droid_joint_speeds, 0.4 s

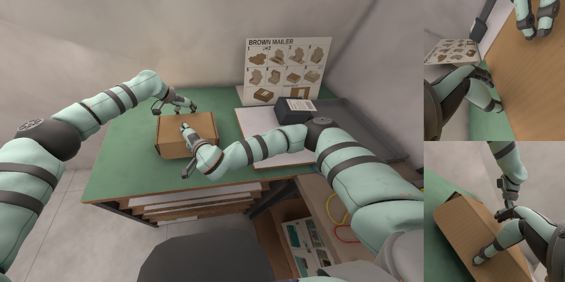R joints 75 37 -83 120 23 -92 120, 491 28 71, 50 19 -85, 79 30 53, 81, tips 14 -13 102, 18 89 104, 4 89 105. L joints 83 31 -67 56 119 -62 -40, 645 29 59, 21 1 -98, -10 100 -1, 44, tips 12 -11 105, 18 -68 105, 4 -67 105. Torso joints 210. Base. Head -8 44. Camera 157 -12 503, 59 -10 -80, -14 -99 2

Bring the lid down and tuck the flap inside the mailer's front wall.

[0.08, 0.02, 0.21, 0.26, 0.54, -0.33, -0.07, 0.00, 0.000, 0.001, 0.001, 0.000, 0.000, 0.000, 0.000, 0.000, 0.000, 0.00, 0.02, -0.01, 0.05, -0.02, 0.01, 0.03, 0.45, 0.000, 0.000, 0.000, 0.000, 0.000, 0.000, 0.000, 0.000, 0.000, 0.000, 0.000, 0.000, 0.000, 0.00, 0.00]
